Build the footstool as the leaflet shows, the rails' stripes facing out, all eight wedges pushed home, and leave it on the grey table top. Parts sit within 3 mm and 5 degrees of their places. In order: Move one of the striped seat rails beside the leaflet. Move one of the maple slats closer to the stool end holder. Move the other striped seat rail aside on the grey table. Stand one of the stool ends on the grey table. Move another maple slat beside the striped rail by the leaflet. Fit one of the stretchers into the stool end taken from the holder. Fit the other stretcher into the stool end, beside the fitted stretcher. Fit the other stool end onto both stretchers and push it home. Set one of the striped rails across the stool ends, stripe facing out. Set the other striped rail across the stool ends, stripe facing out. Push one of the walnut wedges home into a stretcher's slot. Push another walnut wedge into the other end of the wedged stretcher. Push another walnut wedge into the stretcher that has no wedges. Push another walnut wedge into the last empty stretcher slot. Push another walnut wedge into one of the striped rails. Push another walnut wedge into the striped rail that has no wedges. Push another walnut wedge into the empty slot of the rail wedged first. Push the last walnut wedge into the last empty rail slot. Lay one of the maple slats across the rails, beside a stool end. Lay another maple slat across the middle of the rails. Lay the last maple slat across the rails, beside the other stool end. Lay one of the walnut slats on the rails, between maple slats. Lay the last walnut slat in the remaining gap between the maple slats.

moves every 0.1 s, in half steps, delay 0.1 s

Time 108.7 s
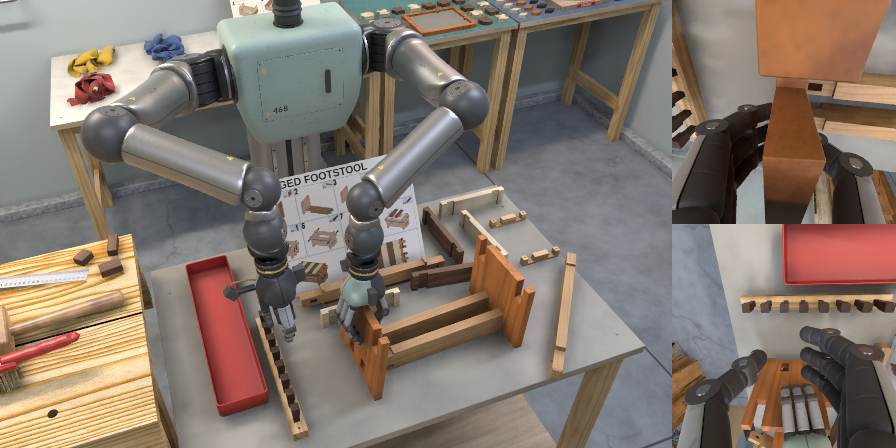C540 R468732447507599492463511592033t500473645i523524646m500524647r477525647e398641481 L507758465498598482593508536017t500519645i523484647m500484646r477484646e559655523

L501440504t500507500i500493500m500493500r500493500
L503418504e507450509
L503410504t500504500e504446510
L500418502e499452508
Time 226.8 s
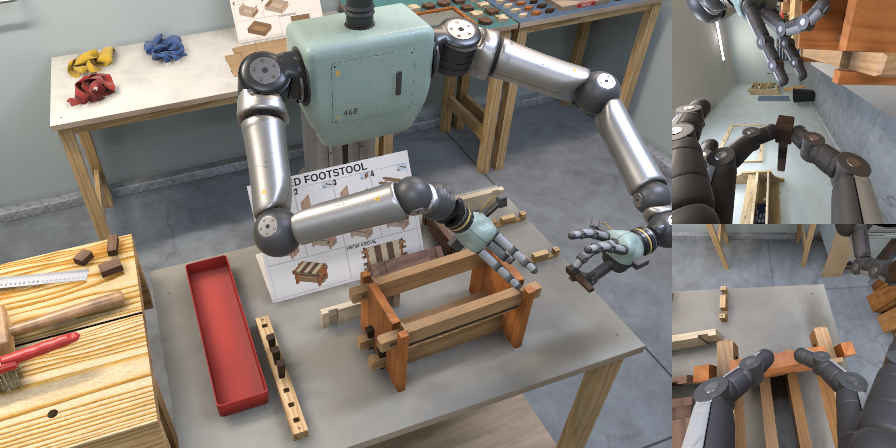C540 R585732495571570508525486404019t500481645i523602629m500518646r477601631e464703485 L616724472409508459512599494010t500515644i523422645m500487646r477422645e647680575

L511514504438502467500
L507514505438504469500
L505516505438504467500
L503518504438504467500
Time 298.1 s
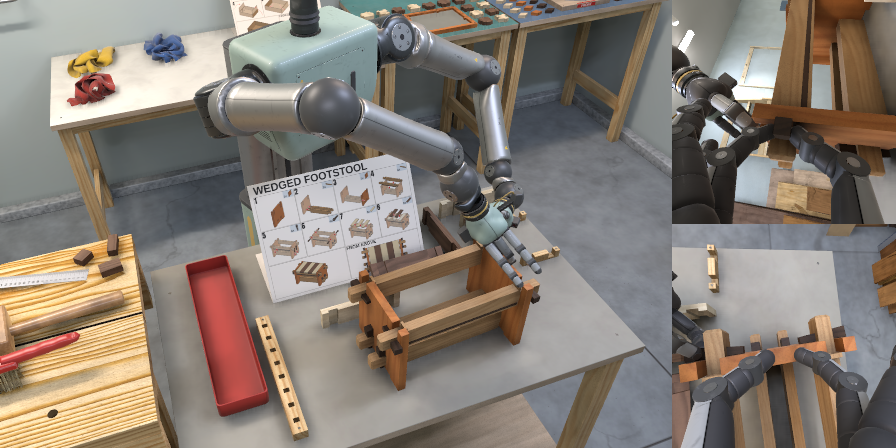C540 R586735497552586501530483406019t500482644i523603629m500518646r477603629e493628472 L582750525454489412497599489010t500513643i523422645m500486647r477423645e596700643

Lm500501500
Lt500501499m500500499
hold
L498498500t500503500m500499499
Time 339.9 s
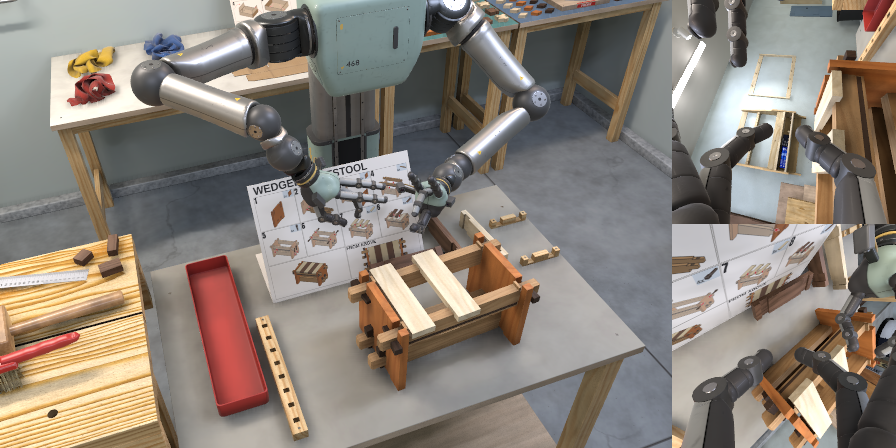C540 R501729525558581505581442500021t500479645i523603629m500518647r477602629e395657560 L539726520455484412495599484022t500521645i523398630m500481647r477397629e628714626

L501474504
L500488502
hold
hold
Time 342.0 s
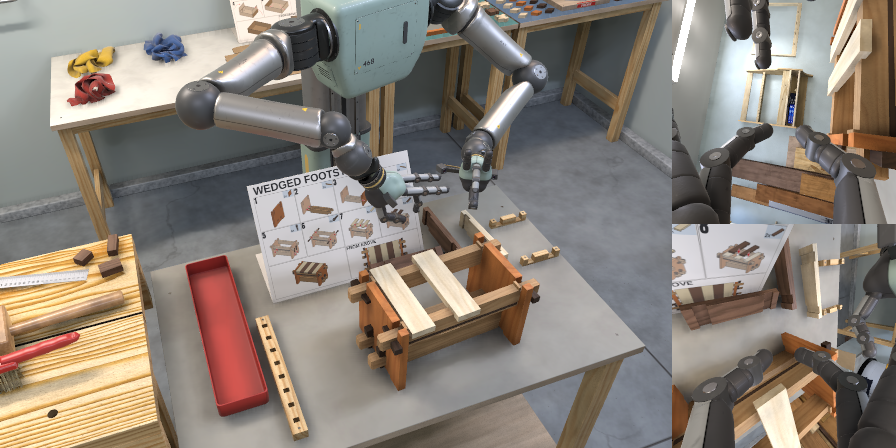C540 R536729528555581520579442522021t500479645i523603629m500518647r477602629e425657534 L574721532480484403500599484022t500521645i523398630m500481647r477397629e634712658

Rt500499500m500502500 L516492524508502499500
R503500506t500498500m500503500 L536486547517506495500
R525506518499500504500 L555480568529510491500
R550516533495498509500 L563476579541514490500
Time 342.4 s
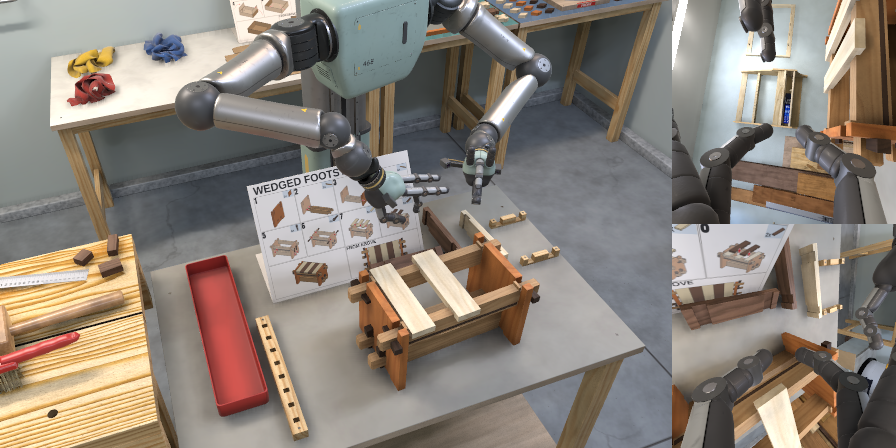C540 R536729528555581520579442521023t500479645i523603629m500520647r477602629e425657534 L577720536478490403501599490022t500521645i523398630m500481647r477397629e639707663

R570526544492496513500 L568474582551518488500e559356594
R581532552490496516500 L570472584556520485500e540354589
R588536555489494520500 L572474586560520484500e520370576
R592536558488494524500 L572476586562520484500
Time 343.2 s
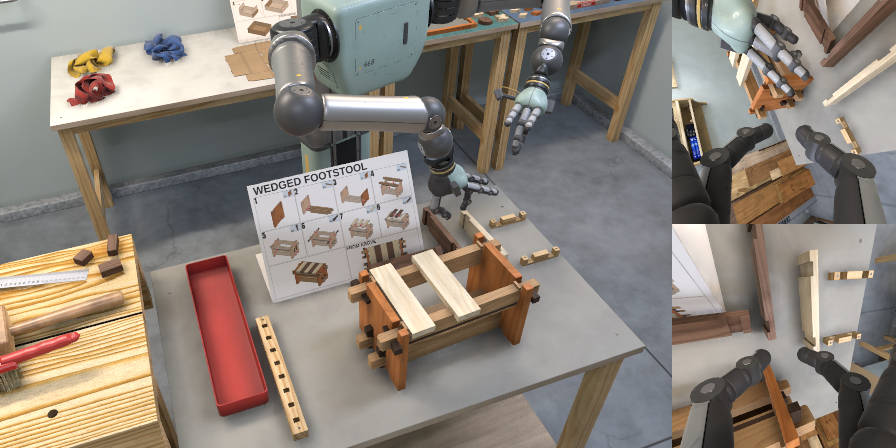C540 R570744548528595511589470534026t500477645i523603629m500521647r477602629e481655522 L608712572462565434527576559022t500521645i523398630m500481647r477397629e652661693

R575546549491494518500 L541484554531510493500
R559548541492496513500 L531484540521506495500
R536548525495498509500 L514490522512504498500
R516546514497498505500
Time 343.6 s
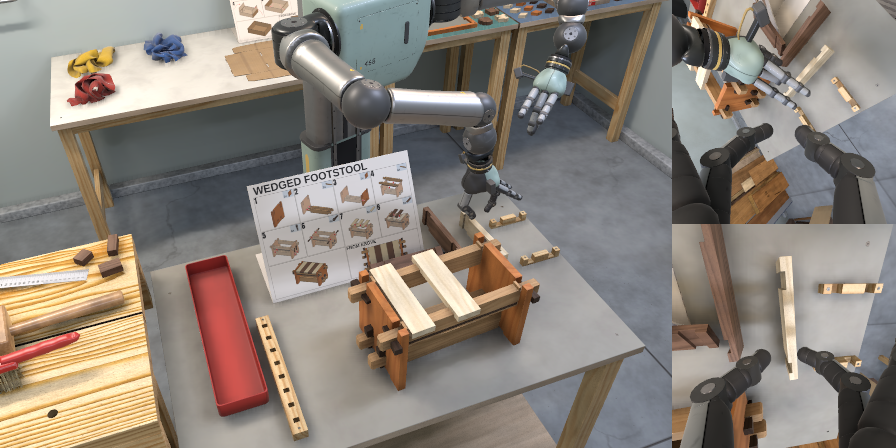C540 R589756559512599506591487539026t500477645i523603629m500521647r477602629e515660534 L619708585462581454536558573022t500520645i523398630m500481647r477397629e652655692

R505528503
R498508500
R498498500
hold
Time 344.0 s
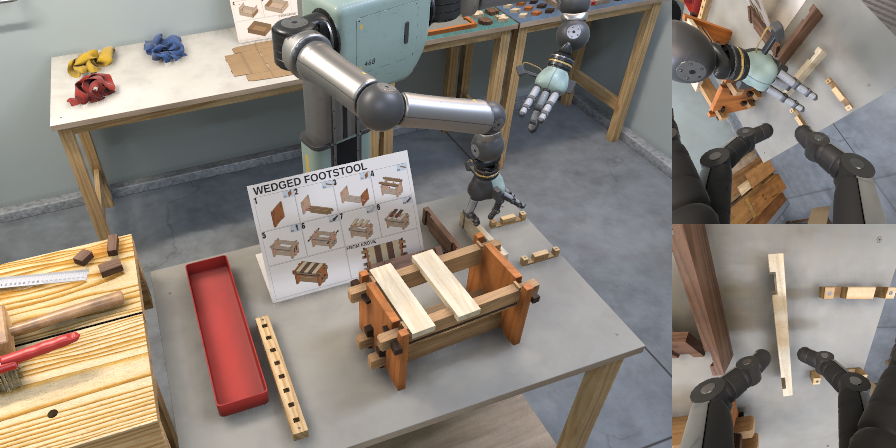C540 R590761560511599505591488540026t500477645i523603629m500521647r477602629e517663535 L619708585462581456536557573022t500520645i523398630m500481647r477397629e652655692

hold
hold
L496498499
hold
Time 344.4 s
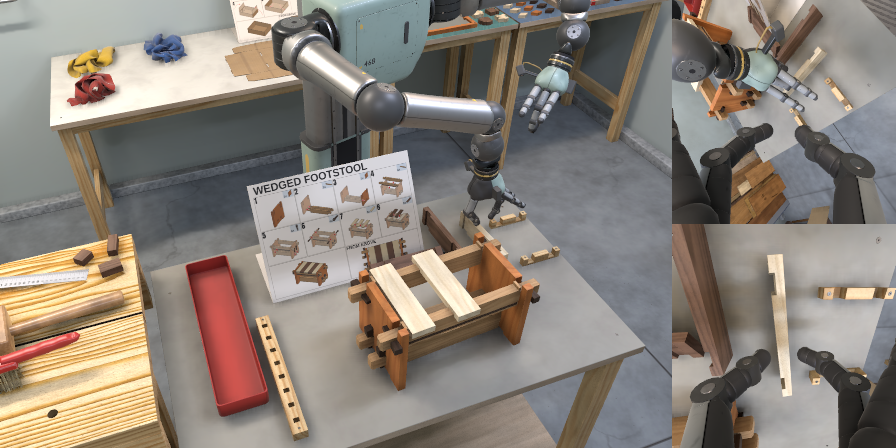C540 R590761560511599505591488540026t500477645i523603629m500521647r477602629e518663535 L619708586462581456536557573022t500520645i523398630m500481647r477397629e652655692

hold
hold
R496520503502500498500t500501500m500499500e502508502
R498544502
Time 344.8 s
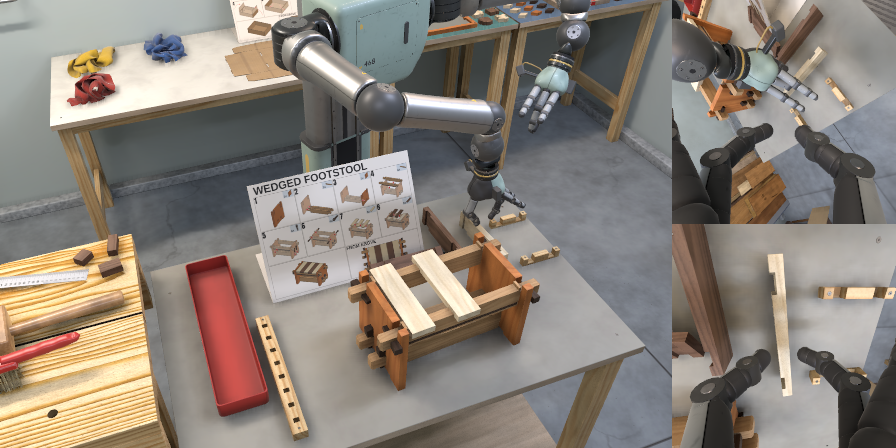C540 R590761560511599505591488540026t500477645i523603629m500521647r477602629e517663535 L619708585462581456536557573022t500520645i523398630m500481647r477397629e652655691

R498552502
R501546504500500498500
R500530502
R498518502t500502500m500497500 L496498501
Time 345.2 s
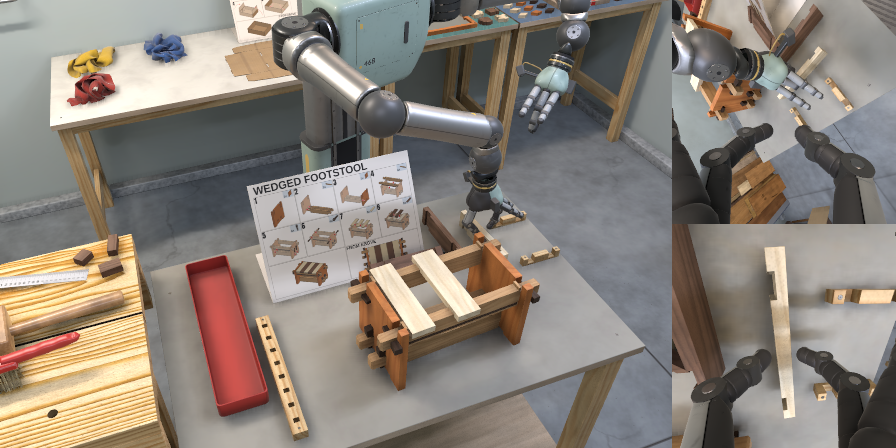C540 R591771560512599505591487540025t500478645i523603629m500521647r477602629e518668536 L619708585462581456536557573022t500520645i523398630m500481647r477397629e652655691

R498508500t500506500m500494500 L494498501500500498500
R498504502
Rt500506500m500494500
R496500501t500506500m500494500 L498498500
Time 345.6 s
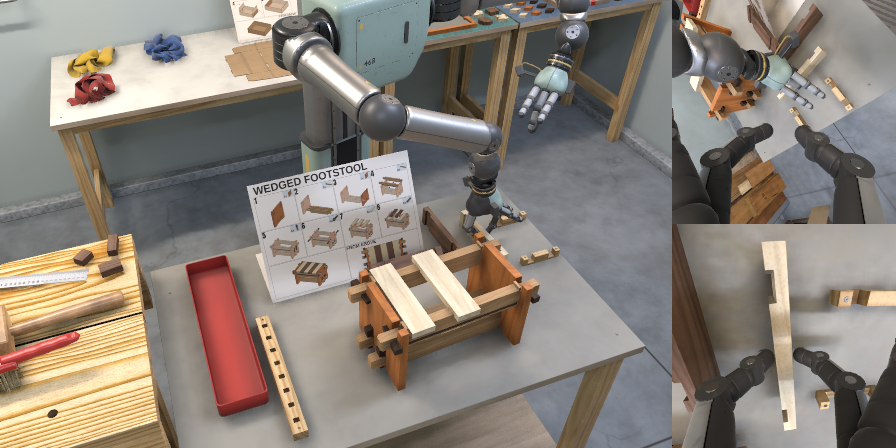C540 R591774561512599505591487540015t500483645i523603629m500516647r477602629e519670537 L618708585462581455537557573022t500520645i523398630m500481647r477397629e652655691

Rt500501499m500498499
Rt500512495i500497503m500481491r500498501
Rt500523488i500494505m500465479r500496504
Rt500531482i500494505m500457469r500494505
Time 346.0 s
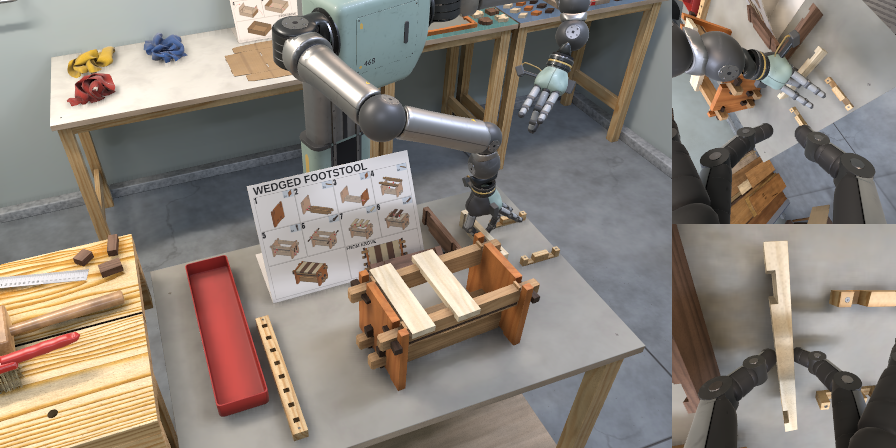C540 R591774561512599505591487540012t500484645i523602629m500514647r477602630e519670537 L619708585462581455537557573022t500520645i523398630m500481647r477397629e652655691

Rt500530482i500494505m500458470r500494505
Ri500494505r500494505
Ri500494505m500457470r500494505
Rt500529483i500494504r500493505
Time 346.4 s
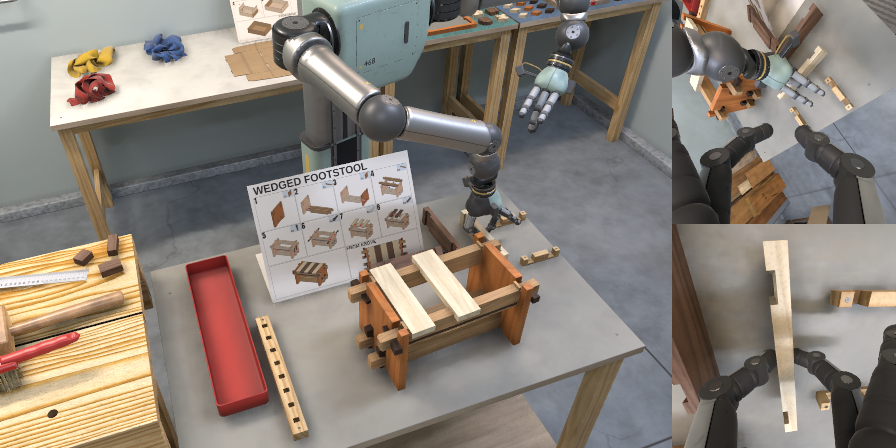C540 R591774561512599505591487540009t500486644i523595635m500513646r477595635e519670537 L619709585462581455537557573022t500520645i523398630m500481647r477397629e652655691

hold
Ri500497502r500497502
Ri500495503r500498501
hold
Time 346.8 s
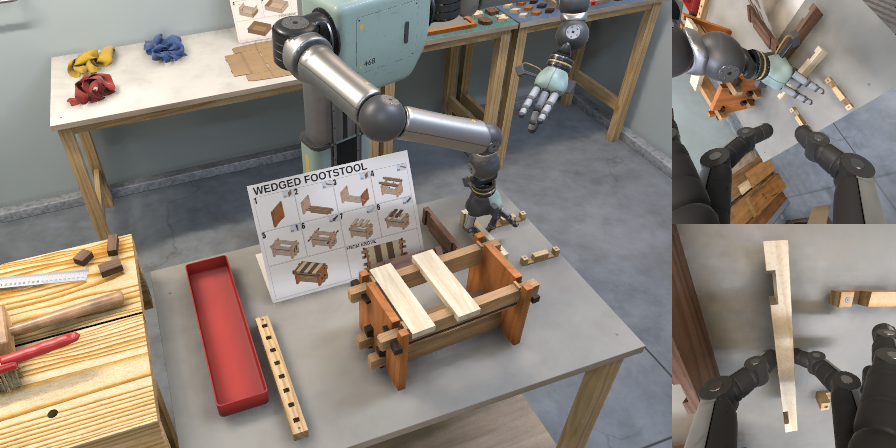C540 R591774561512599505591487540009t500486644i523588640m500513646r477588640e519670537 L619709585462581455537557573022t500520645i523398630m500481647r477397629e652655691

R496496501i500497502r500498501
Ri500498501r500497502
hold
hold
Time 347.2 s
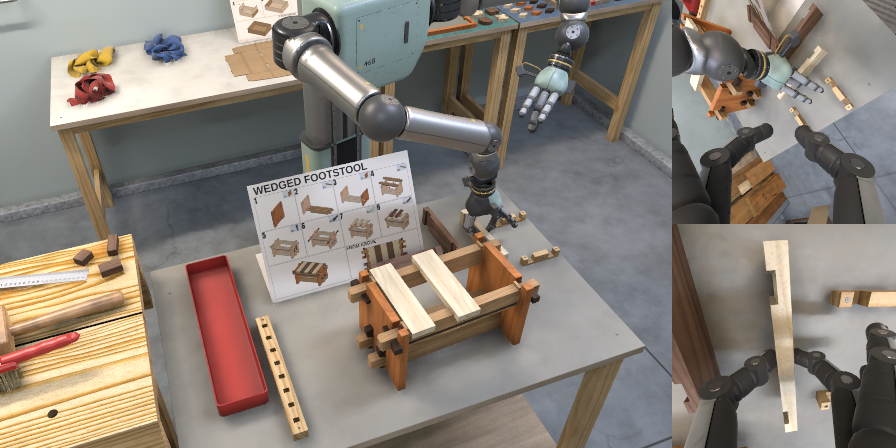C540 R591774561512599505591487540009t500486644i523584643m500513646r477586642e519670537 L619708585462581455537557573022t500520645i523398630m500481647r477397629e652655691

R496466501502498500500i500499500 L483474493504516499500t500501500m500499500
R494432501504494501500 L472450486506534501500
R484406502512476502500i500498501r500501499 L462436480509548503500e503454406
R471396507523454503500i500496502e473434480 L458434476509560505500e495428391
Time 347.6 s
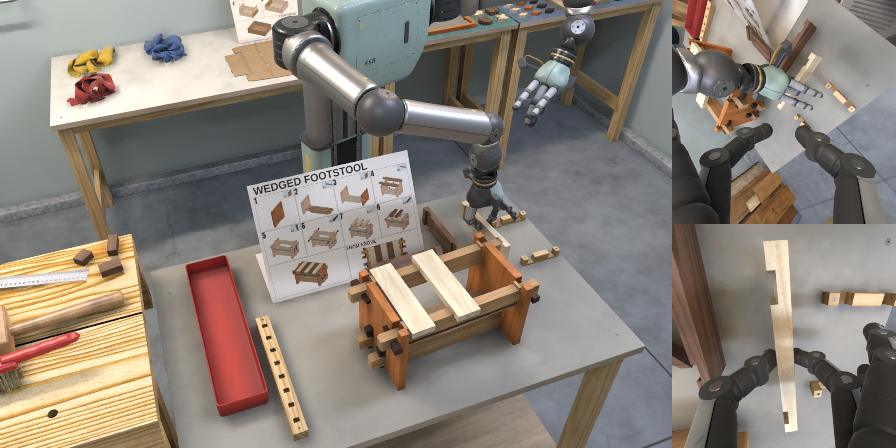C540 R590765561511599508589486544009t500486644i523583643m500513646r477585643e517666536 L615702584455582465548556568023t500521645i523398630m500481647r477397629e653653685

R463396510533442501500e469438481 L458434476507566507500e483408389
R462400514536438498500r500498501e473448486 L460438480506566511500e466398388
R462408514540436494500e478456491 L463442484504564515500e448390387
R464416514541438490500 L465446483503562520500e425382382
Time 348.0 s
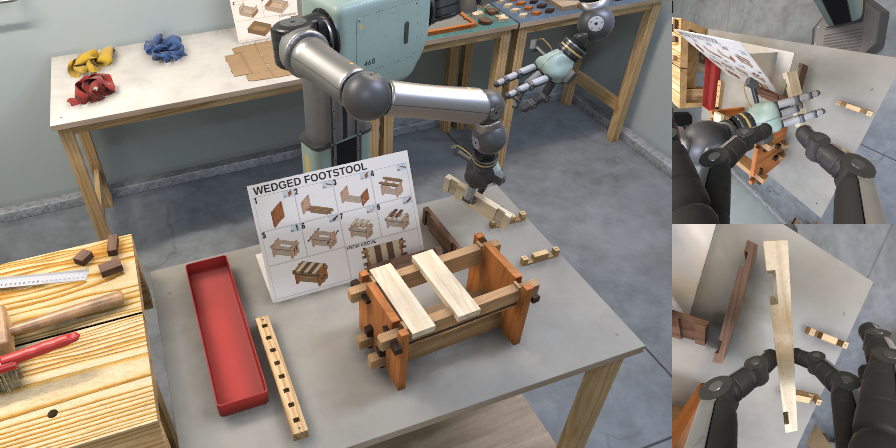C540 R583743564504594534563472572009t500486644i523579645m500513646r477584642e510654531 L607688579439579495571557541023t500521645i523398630m500480647r477397629e650635663

R468422513540442486500i500499500r500497501 L465448483501560522500e398380378
R469430511540446484500 L463448484500556524500e374390380
R469434511539450480500 L461448484498552527500e374416394
R469436511539456478500i500499500r500497501 L460448488498548527500e403452424
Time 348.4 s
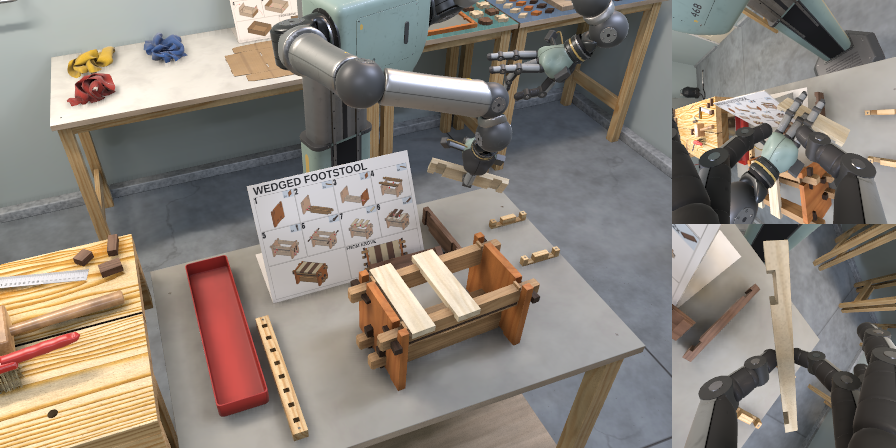C540 R576727567494581559524444579009t500486644i523578645m500513646r477581644e507646531 L600676576430568523571570509024t500521645i523398630m500480647r477397629e629610640

R470434513541458477500 L455452499498546529500e448484454
R470430517544458473500 L447462512499542531500e486506478
R469422519547456466500 L447480525500532526500e513516494
R464420518549460464500 L457504533500516514500e526516510
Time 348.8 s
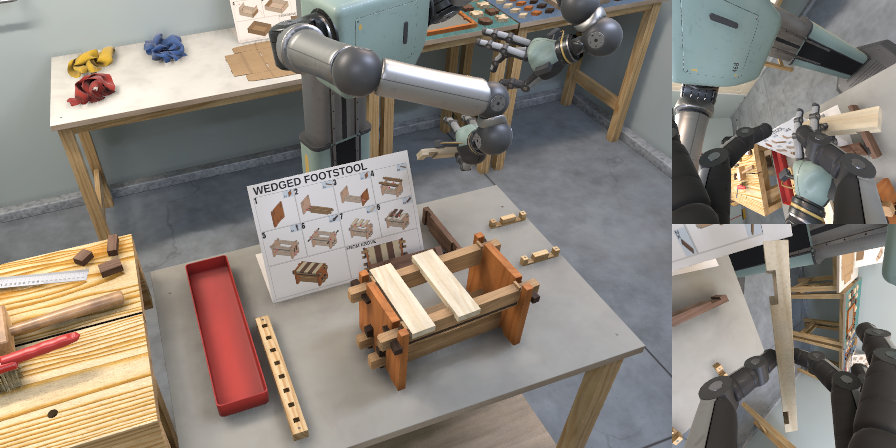C540 R568709570485558580481419555009t500486644i523577645m500513646r477578645e506637532 L588667577429552548552584486024t500521645i523398630m500480647r477397629e617604630

R462416518549466464500 L470514531
R461414520547470464500 L485510519
R460418518542476469500 L493502505
R466434515531484477500
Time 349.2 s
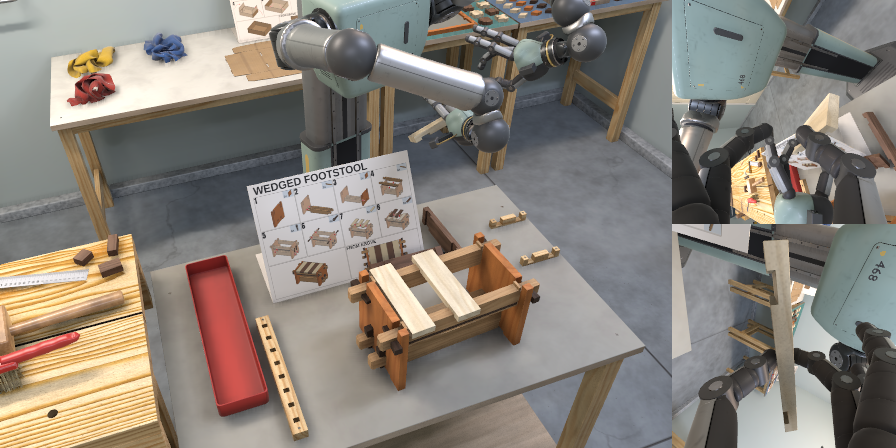C540 R562693574478537590452415523009t500486644i523577645m500513646r477578645e503631533 L585669581429551549550585485024t500521645i523398630m500480647r477397629e620605633

R477454510520492485500
R489478506
R497494505
hold
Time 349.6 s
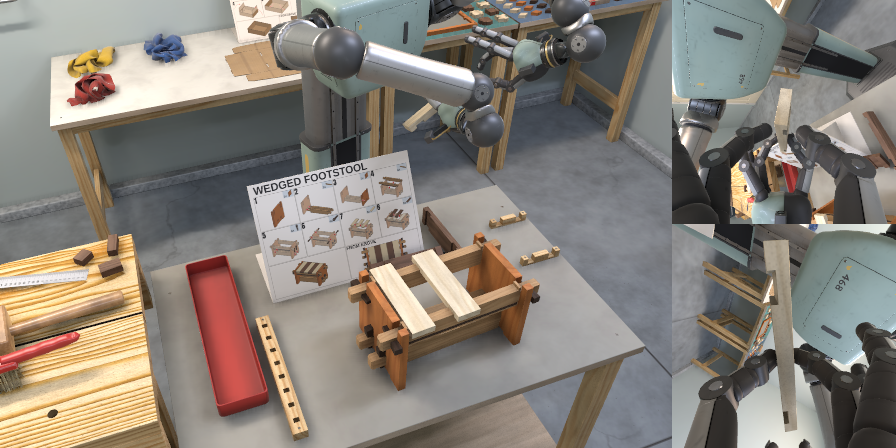C540 R557685575477528593443418510009t500486644i523577645m500513646r477578645e498630531 L585669581429551549551585485024t500521645i523398630m500480647r477397629e620605633

hold
hold
hold
R497500505 L496498503
hold
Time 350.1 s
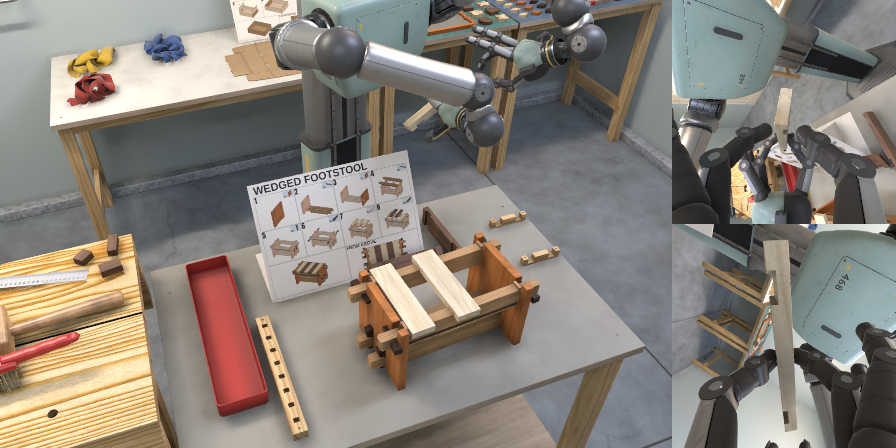C540 R558685575476528593443418510009t500486644i523577645m500513646r477578645e498630531 L585669581429551549550585485024t500521645i523398630m500480647r477397629e620605633

R499500504
hold
hold
L484508515
L470518525498500502500
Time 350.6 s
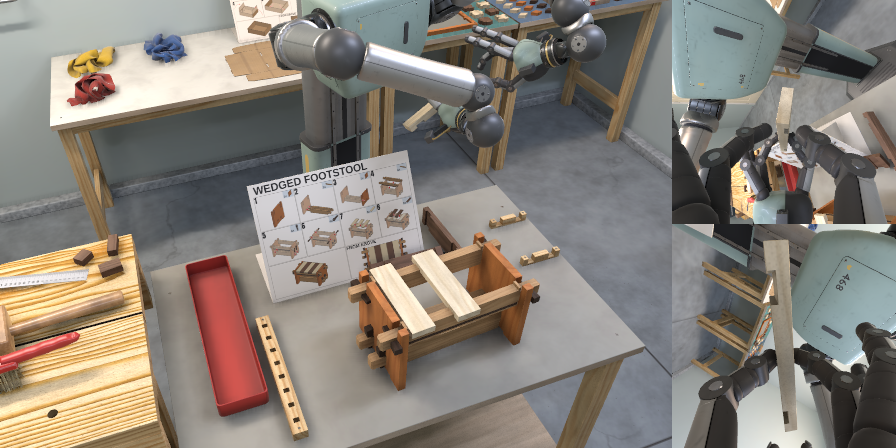C540 R558685576476528593444418510009t500486644i523577645m500513646r477578645e498630531 L584669581429551549551585485024t500521645i523398630m500480647r477397629e620605633

L468520529
L476518528
L483512521
L488508512t500497500m500503500
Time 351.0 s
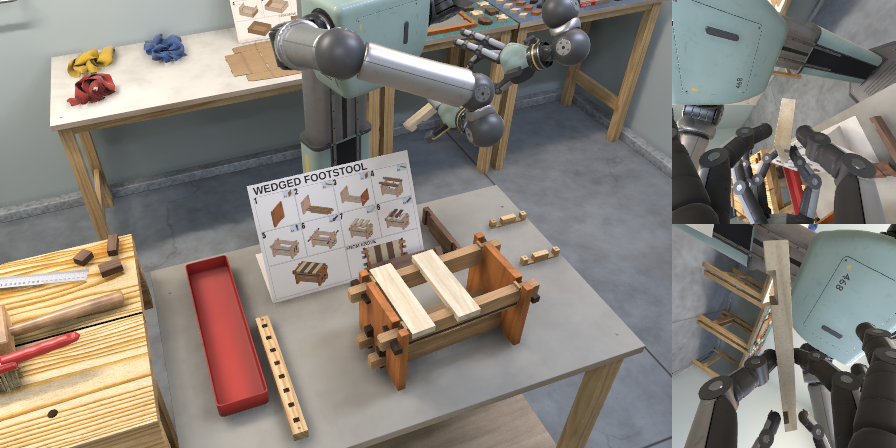C540 R558685576476528593444418510009t500486644i523577645m500513646r477578645e498630531 L579673587429550549550585485024t500521645i523398630m500480647r477397629e626608637

L491504507t500494500m500506500
hold
Lt500494500m500506500
L496498503t500497500m500506500
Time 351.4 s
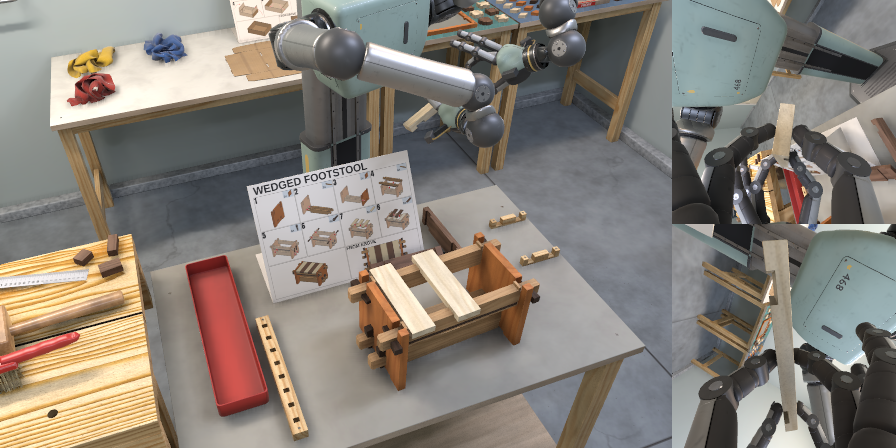C540 R558685576476528593444418510009t500486644i523577645m500513646r477578645e498630531 L578674588429550549550586485013t500516646i523398630m500485648r477397629e628609638

Lt500493497m500510496r500501501
Lt500482491i500505504m500527485r500505505
Lt500471483i500506505m500540472r500506505
Lt500470482i500506505m500542469r500506505
Lt500470482i500506505m500543469r500506505
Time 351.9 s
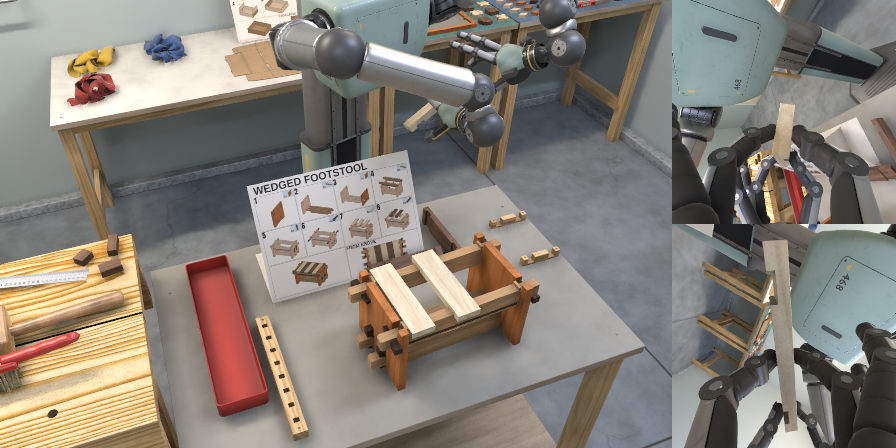C540 R558685576476528593443418510009t500486644i523577645m500513646r477578645e498630531 L577674588429550549550585485009t500515645i523401632m500488646r477401632e628609638

Li500507505r500506505
Li500507505r500507505
Lt500471483i500507504
Li500507504
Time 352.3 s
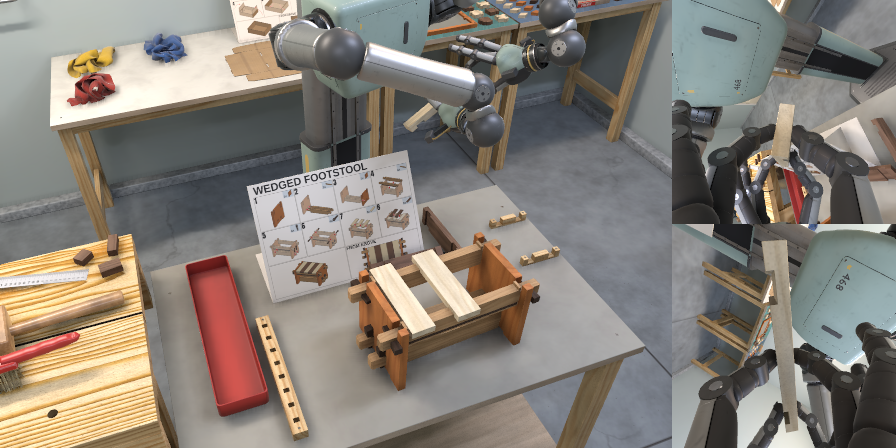C540 R558685576476528593443418510009t500486644i523577645m500513646r477578645e498630531 L577674588429550549550585485009t500514644i523409638m500487646r477408638e628609638

Li500506504r500504502
Rt500522489m500465479 Li500506503r500504502
Rt500508497m500487495 Lr500505503
Rt500499500m500500501 Li500502501r500505503
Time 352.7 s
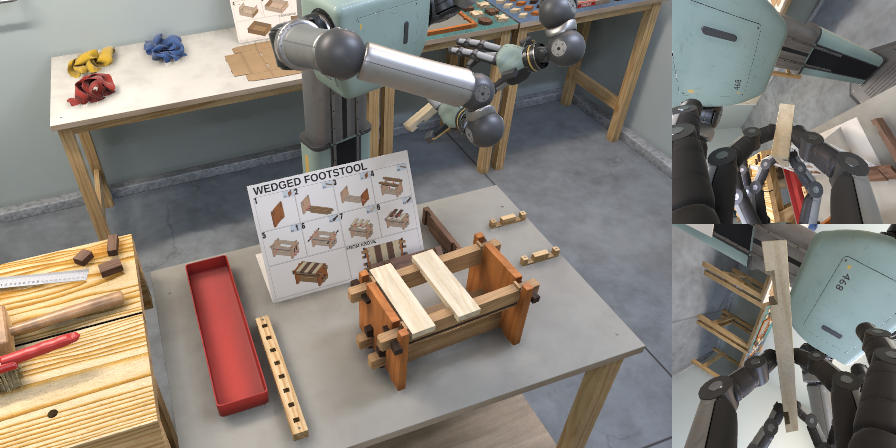C540 R558685576476528593443418510009t500486644i523577645m500513646r477578645e498630531 L577674588429550549550585485009t500514644i523418643m500487646r477414641e628609638

Rm500501500 Li500503501
Rt500500499
Rt500500499m500500499
Rt500498499i500502499m500502499r500502499
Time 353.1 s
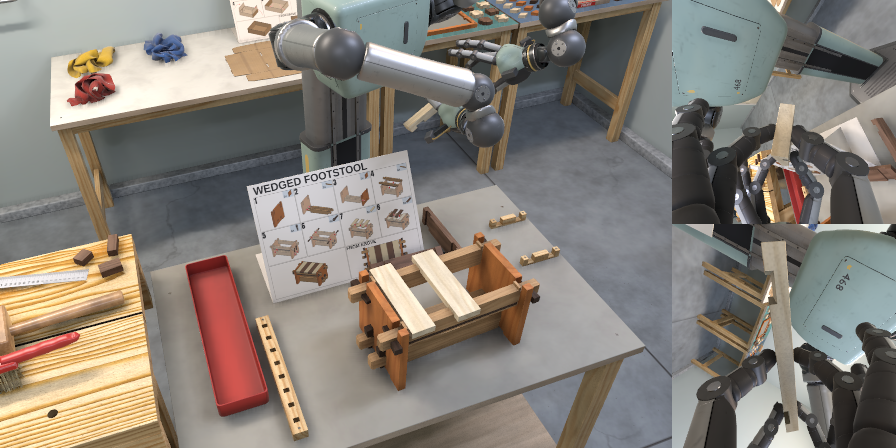C540 R558685576476528593444418510014t500483644i523577645m500515647r477578645e498630531 L577674588429550549550585485009t500514644i523421645m500487646r477418644e628609638

Rt500495500i500510495m500505499r500509495
Rt500494501i500514493m500505500r500514492
Ri500517490r500514492
R498498502t500498501i500515490r500511493
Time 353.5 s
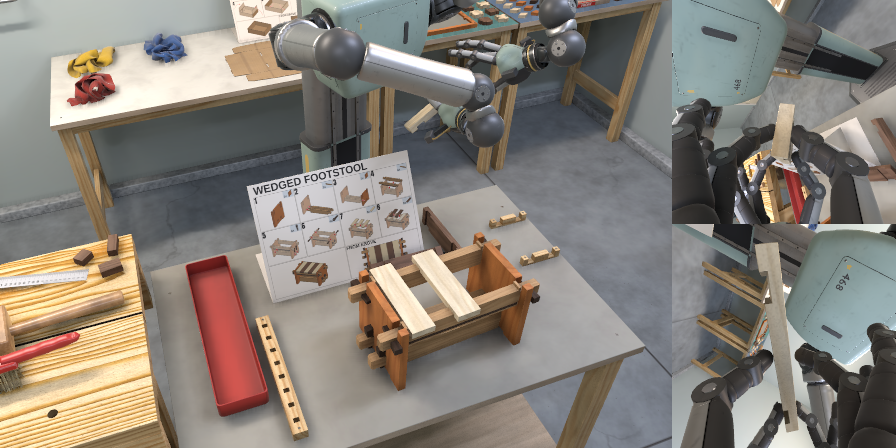C540 R558685576476528593444418510022t500479645i523588640m500519646r477588639e498630531 L577674588429550549550585485009t500514644i523422645m500487646r477418644e628609638

R500496498i500511492r500509493
R502494489r500508494
R504492477i500503497r500506495
R507490468
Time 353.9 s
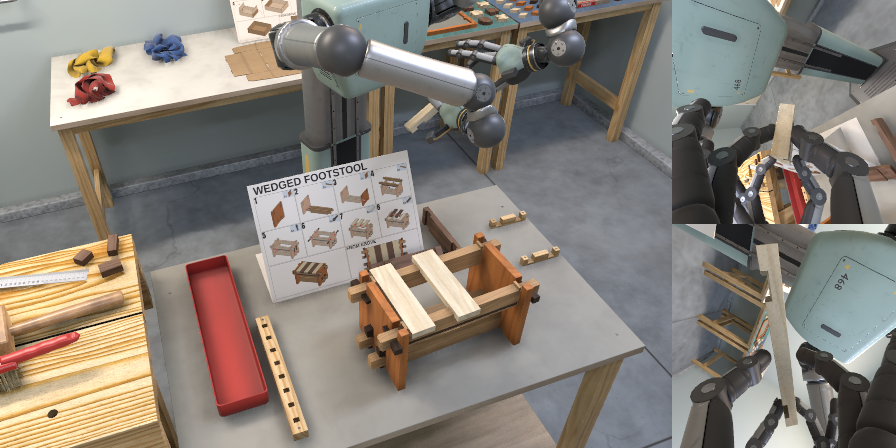C540 R559684573476528593444418510025t500478645i523601630m500520646r477601630e499628533 L577674588429550549550585485009t500514644i523422645m500487646r477418644e628609638

R509486464i500502498r500501499
R509488466i500503498r500501499e518490511
R504492477e509498505
Re506504501
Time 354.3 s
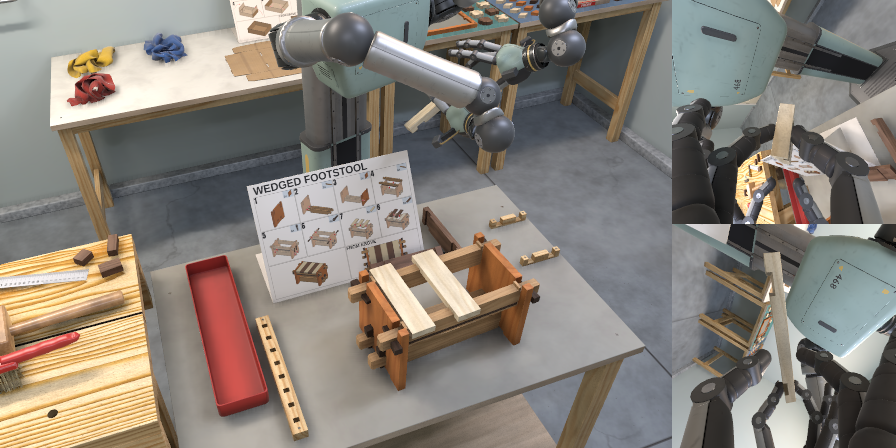C540 R561682566476528593444418510025t500478645i523601631m500520646r477602629e502625535 L577674588429550549550585485009t500514644i523422645m500487646r477418644e628609638

hold
hold
R480480515e474496490 L494516485497490505500
R458462531e445490482 L488538463493478507500
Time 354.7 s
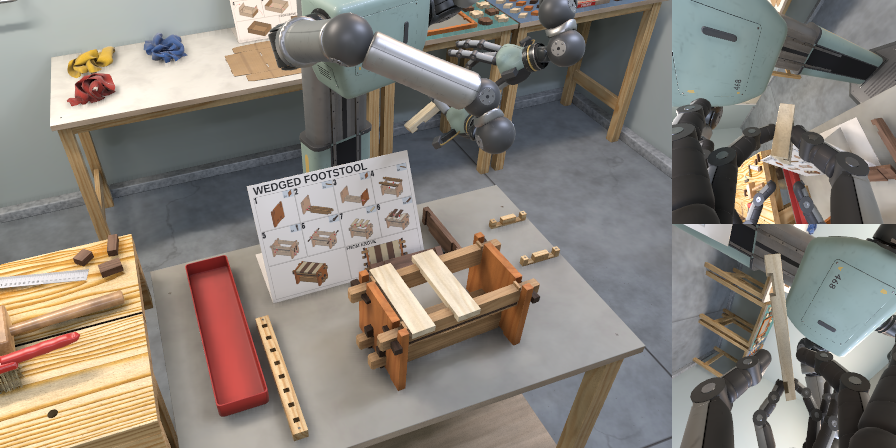C540 R559681566476528593444418510025t500478645i523602629m500520646r477602629e499624534 L577676586427550546549586485009t500514644i523422645m500487646r477418644e630612638

R438458542e426488479 L483558446490466512500
R423462553e413500477 L480568436486454514500
R410476561 L481572432485444519500
R407498563502498500500 L483568434483438521500
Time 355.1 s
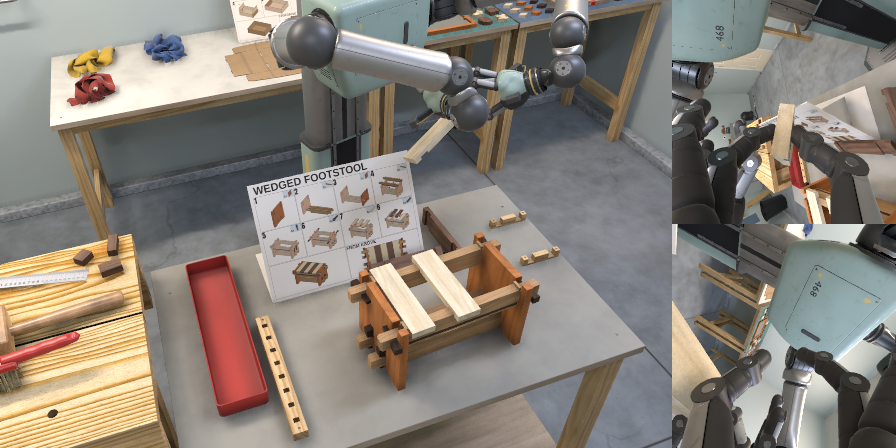C540 R544673577477528593443418511025t500478645i523602629m500520646r477602629e479626528 L573690572412545517544589493009t500514644i523422645m500487646r477418644e646641643

R412518560 L483568434482436525500
R425532552 L482566436482436525500
R442536542 L482564436482436527500e509612557
R458532529 L482562438480436527500
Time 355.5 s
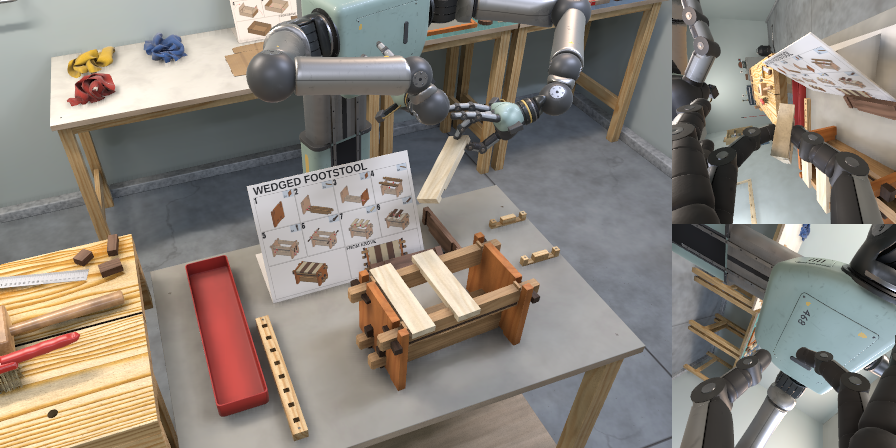C540 R529678587476528593443418510025t500478645i523602629m500520646r477602629e465637524 L569703559408531476532595499009t500514644i523422645m500487646r477418644e651663653

R478520518 L482566438480436529500
L482568434481438531500
L479568430480440529500t500471484i500501500m500544468
L480574426480440529500
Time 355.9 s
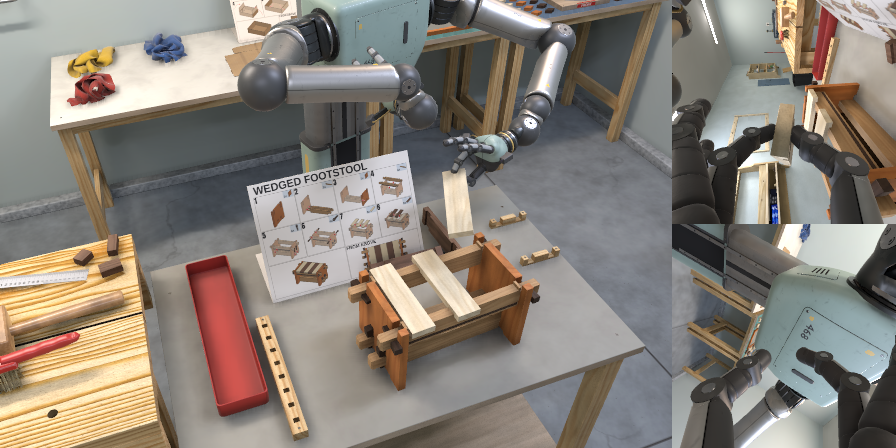C540 R525682590476528593443418510025t500478645i523602629m500520646r477602629e460642523 L566717543424507436512599496009t500514644i523422645m500487646r477418644e648686660

L483572432482448527500
L488560439485460521500
L496548448490472514500e437568461
L504534459493482507500
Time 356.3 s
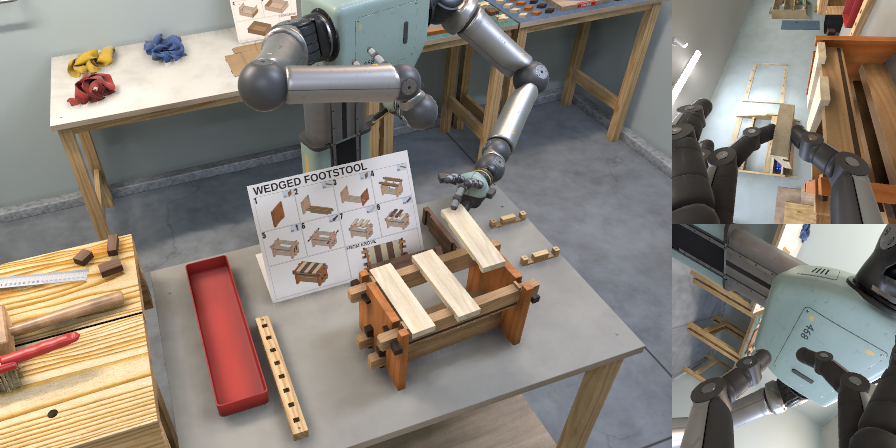C540 R525682590476528593443418510025t500478645i523602629m500520646r477602629e460642523 L563732528450488414497599488009t500514644i523423645m500487646r477418644e634712655

L503516477
L499504494498498502500
hold
hold
